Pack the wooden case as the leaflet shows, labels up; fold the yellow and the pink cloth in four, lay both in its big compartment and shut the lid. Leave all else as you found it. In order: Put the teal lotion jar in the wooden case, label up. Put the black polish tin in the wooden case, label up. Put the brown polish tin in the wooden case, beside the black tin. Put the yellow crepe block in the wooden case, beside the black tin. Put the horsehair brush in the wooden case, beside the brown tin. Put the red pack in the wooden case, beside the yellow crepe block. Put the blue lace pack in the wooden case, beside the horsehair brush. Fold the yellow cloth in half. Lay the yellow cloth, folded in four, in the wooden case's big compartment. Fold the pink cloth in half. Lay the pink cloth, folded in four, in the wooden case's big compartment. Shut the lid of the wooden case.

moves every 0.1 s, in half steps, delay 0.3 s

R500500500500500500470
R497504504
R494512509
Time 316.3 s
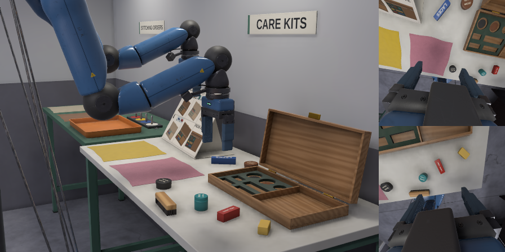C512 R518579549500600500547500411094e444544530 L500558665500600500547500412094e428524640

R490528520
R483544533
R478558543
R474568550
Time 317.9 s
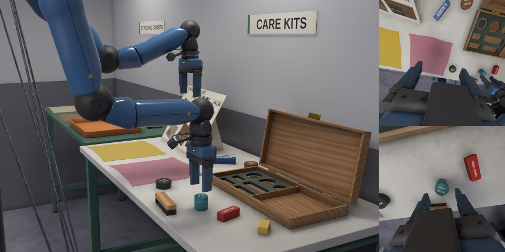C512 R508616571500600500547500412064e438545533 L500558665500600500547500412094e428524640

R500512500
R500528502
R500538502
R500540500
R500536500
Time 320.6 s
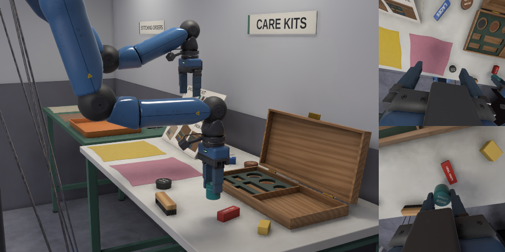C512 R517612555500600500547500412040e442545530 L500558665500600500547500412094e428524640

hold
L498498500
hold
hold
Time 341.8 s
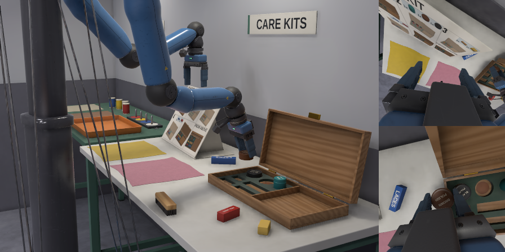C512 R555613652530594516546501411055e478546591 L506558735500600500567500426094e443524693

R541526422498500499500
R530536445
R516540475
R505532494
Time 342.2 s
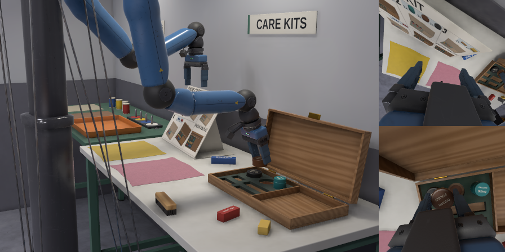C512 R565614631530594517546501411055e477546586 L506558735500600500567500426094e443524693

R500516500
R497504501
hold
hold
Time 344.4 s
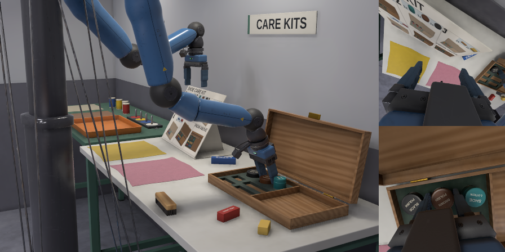C512 R569628624530594516546500411060e481545586 L506558735500600500567500426094e443524693

R498482499
R494466495
R484448486500498500500
R475450464497494501500
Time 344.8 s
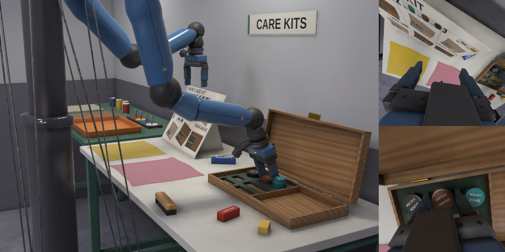C512 R569626624530594516546500411062e481545586 L506558735500600500567500426094e443524693

R468468432496486505500
R469484410494482508500
R475494402494480508500
R480498400494478508500
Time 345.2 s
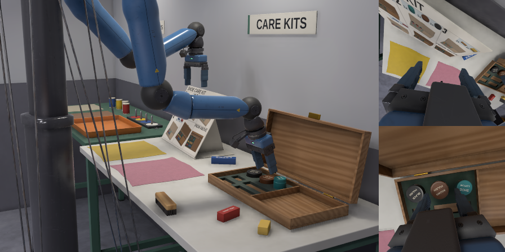C512 R565617618529594516550499413062e475547583 L506558736500600500567500426094e443524693

R483498399493478510500
R485498400493478510500
R486498398492476507500
R486496398490476507500
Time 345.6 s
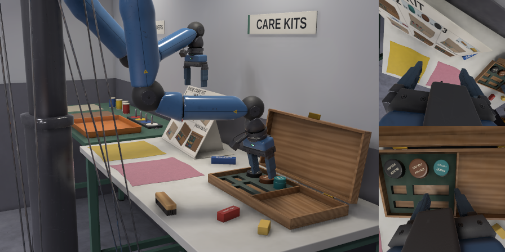C512 R559615596520597516563500422062e469547580 L506558735500600500567500426094e443524693

R486496398489476508500
R484496398489476508500
R484496398489474508500
R484496398489472506500
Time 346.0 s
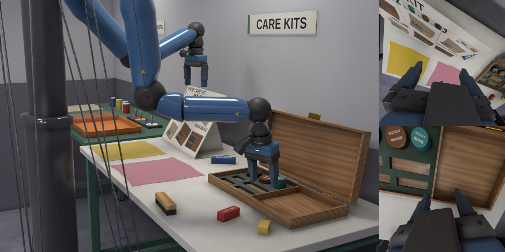C512 R556614574512598513576500435062e470547578 L506558735500600500567500426094e443524693

R484498398489472506500
R483502399489474506500
R483510404489474506500
R487518423489480504500
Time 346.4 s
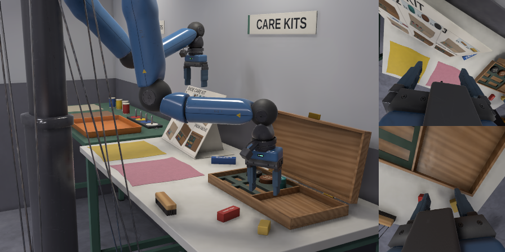C512 R552614552505600508587500451062e474547576 L506558735500600500567500426094e443524693

R492526452493488501500
R498524477496494500500
R499512493
R499502497
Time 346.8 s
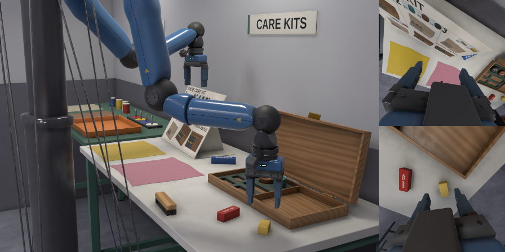C512 R549617534501600501594500467062e479546571 L506558735500600500567500426094e443524693

hold
R500500500
hold
hold
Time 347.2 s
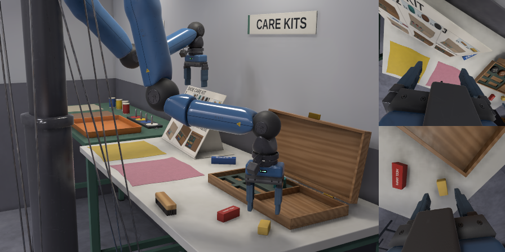C512 R549619532501600500595499469062e480545570 L506558735500600500567500426094e443524693

R500514500499498502488
R501528498
R503536499502500501500
R503540499
R500536500
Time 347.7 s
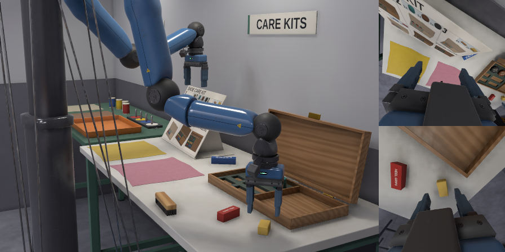C512 R549621532500600500595500469062e480545570 L506558735500600500567500426094e443524693

R498526499
R500512500
R500502500
hold
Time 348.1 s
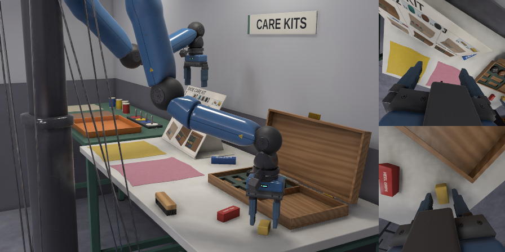C512 R549630532499600501595501469050e483545568 L506558735500600500567500426094e443524693

hold
R500500500500500500475
hold
hold
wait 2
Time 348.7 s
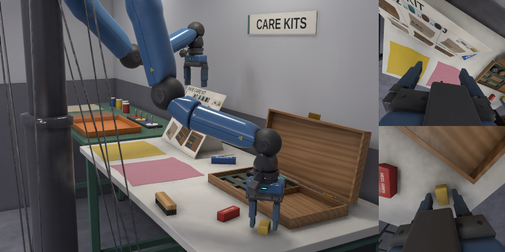C512 R549631532500600501595501469050e484544568 L506558735500600500567500426094e443524693

hold
R498496499
R498486499500500500497
R500472504
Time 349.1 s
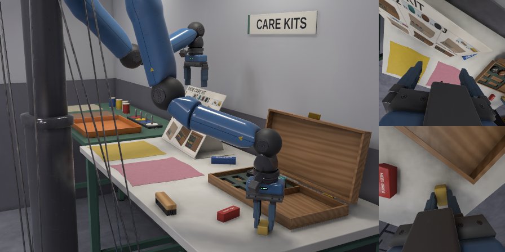C512 R549631532500600500595501469027e484544568 L506558735500600500567500426094e443524693

R498458528500492500500
R494450557500482500500
R488456583501476498500
R487466598501472498500
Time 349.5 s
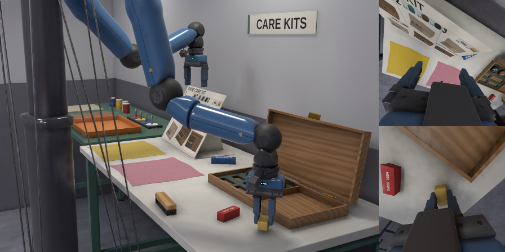C512 R549626533500600500595500470027e483545569 L506558735500600500567500426094e443524693

R488476607502470501500
R491482609502470501500
R491488609502472501500
R490492610502474501500
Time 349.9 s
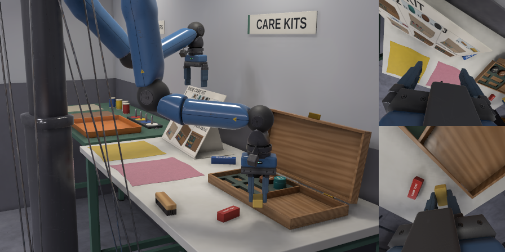C512 R547617551500600500599500488027e473547576 L506558735500600500567500426094e443524693

R493496609502474501500
R493498609504476502500
R494500612504478502500
R495500610502478501500
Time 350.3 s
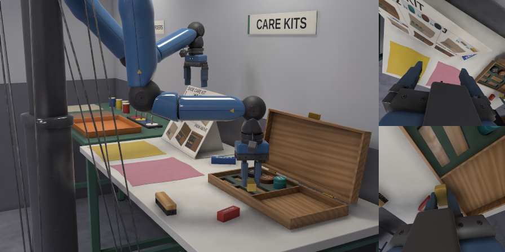C512 R545615575500600500600500509027e466547579 L506558735500600500567500426094e443524693

R495500610500478500500
R497500611500478500500
R497500611500480500500
R496502608500480500500
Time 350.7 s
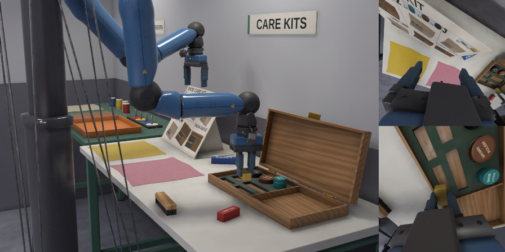C512 R544615599499600501597501526027e467547580 L506558735500600500567500426094e443524693

R497514602501480498500
R496528589501484498500
R498538552500490500500
R500540520
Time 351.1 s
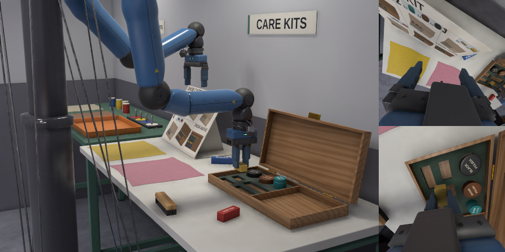C512 R543615623499600499591501541027e473547584 L506558735500600500567500426094e443524693

R500526504
R500508500503500499500
hold
R500500500
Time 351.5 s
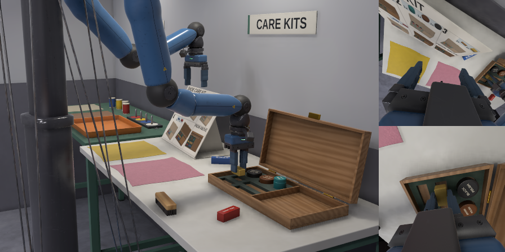C512 R543623632499600499589501546027e479546589 L506558736500600500567500426094e443524693

hold
hold
R500508500
R500516500
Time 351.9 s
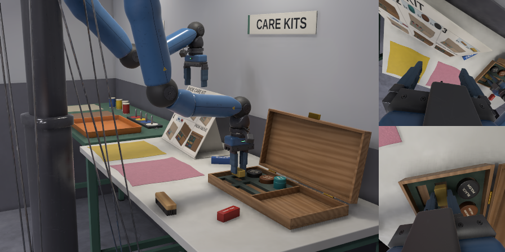C512 R543624632500600500589500546027e479546589 L506558735500600500567500426094e443524693

R500520500
R499518502
R499512502
R500504500
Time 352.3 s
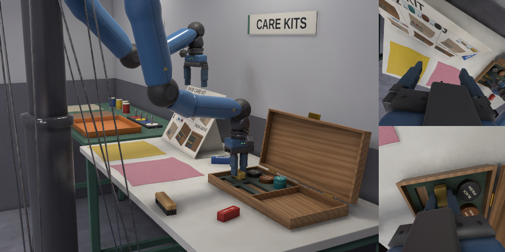C512 R543626632500600500589500546027e479545589 L506558735500600500567500426094e443524693

hold
hold
R500500500500500500507
hold
hold
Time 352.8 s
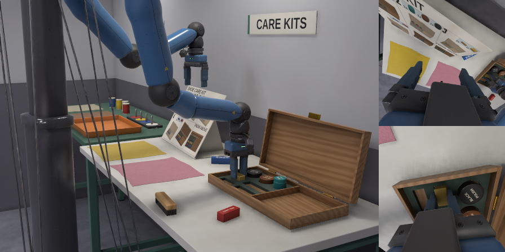C512 R543629632500600500589500546027e480545590 L506558735500600500567500426094e443524693

hold
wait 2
R500492500
R500480500
R491468491498502499500
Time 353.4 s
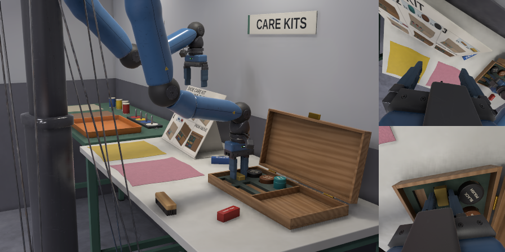C512 R543629633500600500589500546034e480545590 L506558735500600500567500426094e443524693

R474458475495502497500
R457458456493502497500
R441470437489504495500
R430482428486504496500
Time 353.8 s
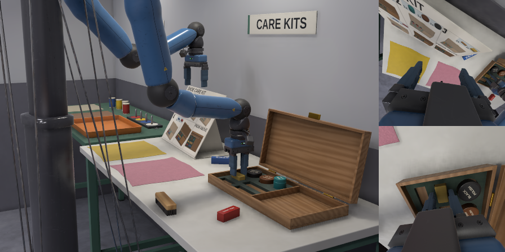C512 R542625632500600499589500546034e478546589 L506558735500600500567500426094e443524693

R425488425486504496500
R425492423487504494500
R429494425489504495500
R428494427489504495500
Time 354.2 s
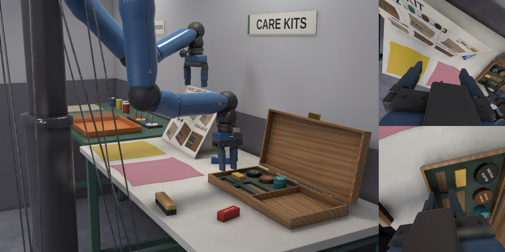C512 R530618620503600492590500544034e464547579 L506558735500600500567500426094e443524693

R426494428489504495500
R426494428490502498500
R428492427490502498500
R428490427491504496500
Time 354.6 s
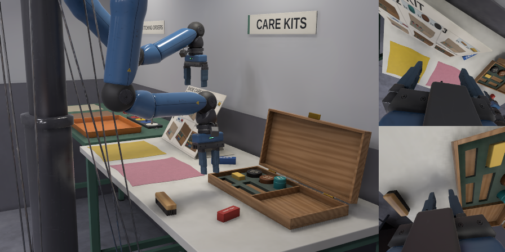C512 R514616603507598483591500541034e447545566 L506558735500600500567500426094e443524693

R426490426491504496500
R430494428489502495500
R435504432488502497500
R448514447492502498500
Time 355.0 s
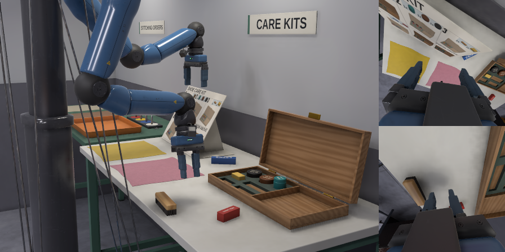C512 R498614587510597476592500539034e431537554 L506558735500600500567500426094e443524693

R467524467495502497500
R485524484
R496514494
R500504500
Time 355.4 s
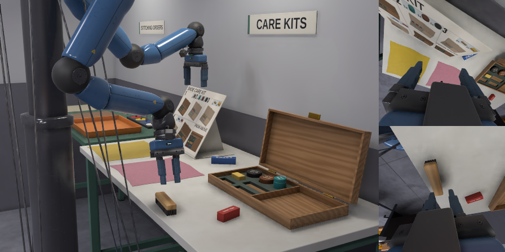C512 R484614573512594469593500537034e422528542 L506558735500600500567500426094e443524693

hold
hold
hold
R500500500500500500520
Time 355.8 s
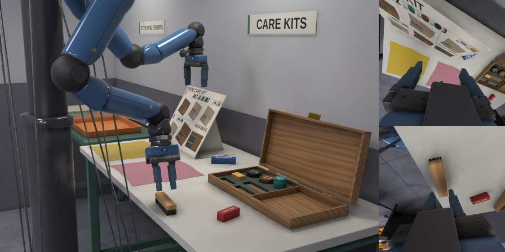C512 R482618571513594468593500536034e423527540 L506558735500600500567500426094e443524693

hold
hold
hold
hold
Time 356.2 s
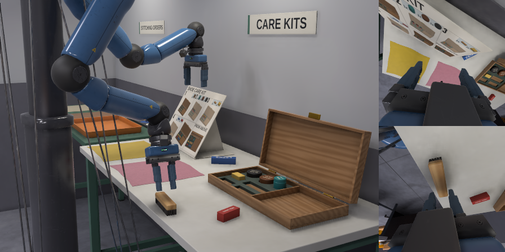C512 R482618571513594468593500536034e423527540 L506558735500600500567500426094e443524693

hold
R500502500
R499512502
R497526501
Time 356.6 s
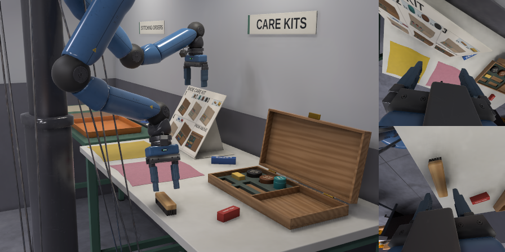C512 R482618571512594468593500536054e423527540 L506558735500600500567500426094e443524693

R497536501
R499540502
R500536500
R500526500
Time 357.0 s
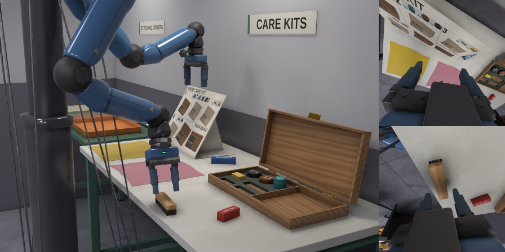C512 R482621571513594468593500536054e425528539 L506558735500600500567500426094e443524693

R498514499
hold
hold
hold
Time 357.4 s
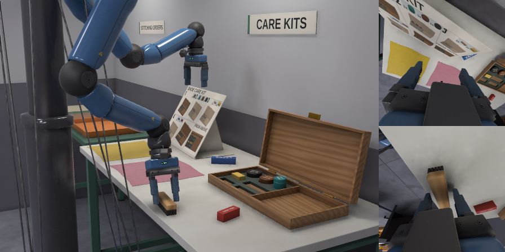C512 R482629571512594468593500536054e428531541 L506558735500600500567500426094e443524693

R500498500500500500475
hold
hold
hold
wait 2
